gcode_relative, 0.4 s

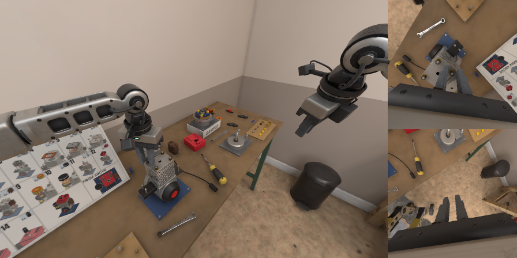R 409 -362 317, 28 -11 -95, 32 -93 20, 15. L 483 81 197, 0 0 -100, 36 93 0, 21. Base. Camera 128 -14 541, 82 -13 -55, -16 -99 0

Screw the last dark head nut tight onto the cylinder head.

T2 G91 G1 X1.1 Y-3.4 Z0.1 A0.1 B0.3 C42.9 S25.4
